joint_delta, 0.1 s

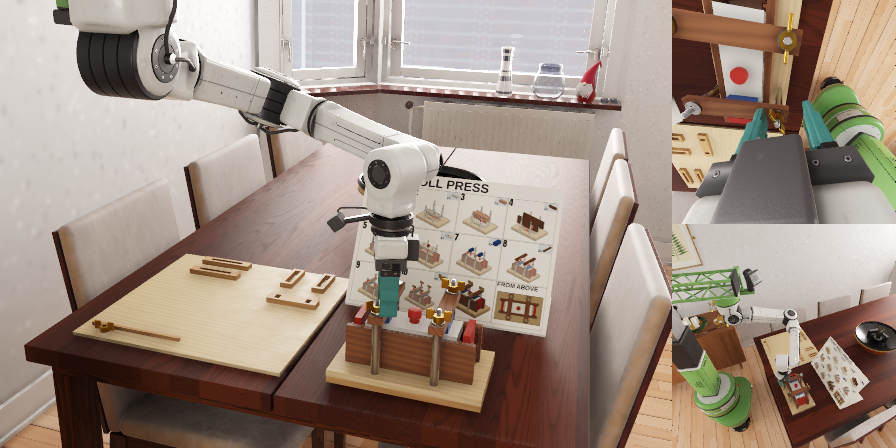R joints -14 74 106 109 -70 -81 -43, 605 -264 171, 0 0 -100, -82 -57 0, 52. Torso joints 520. Base. Camera -344 -820 694, 77 54 -33, 58 -82 2

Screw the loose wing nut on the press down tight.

R468501516519510509509501 B500500500
